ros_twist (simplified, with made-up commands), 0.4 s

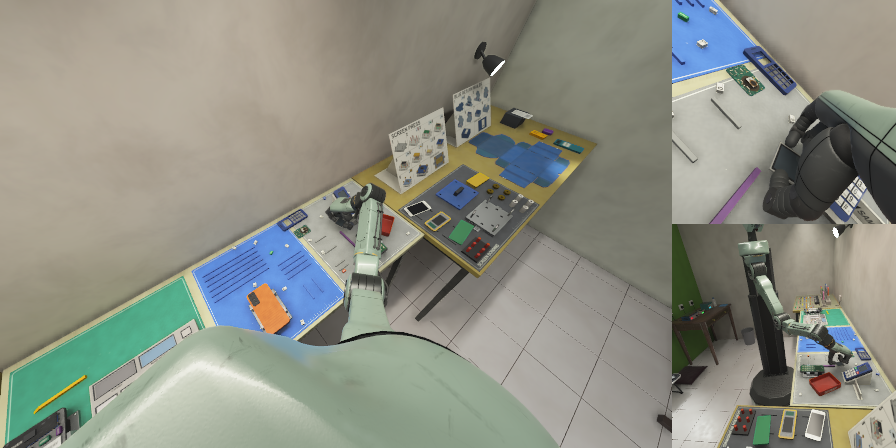R 569 433 30, 1 0 -100, -7 100 0, 21, tips 22 28 129, 23 83 130, 8 53 77, -13 50 69. Base. Head 40 52. Camera 88 49 805, 47 40 -78, 64 -76 0

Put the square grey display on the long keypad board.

twist: {linear: {x: 0.019, y: -0.195, z: 0.046}, angular: {x: -0.01, y: 0.01, z: -0.40}}
gripper: {position: 0.006}
thumb: {thumb_x: 0.000, thumb_y: 0.000, thumb_z: 0.000}
index: {index_x: 0.000, index_y: 0.000, index_z: 0.000}
middle: {middle_x: 0.000, middle_y: 0.000, middle_z: 0.000}
ring: {ring_x: 0.000, ring_y: 0.000, ring_z: 0.000}
cmd_vel: {linear: {x: 0.000, y: 0.000}, angular: {z: 0.000}}
head: {pan: 0.00, tilt: 0.00}
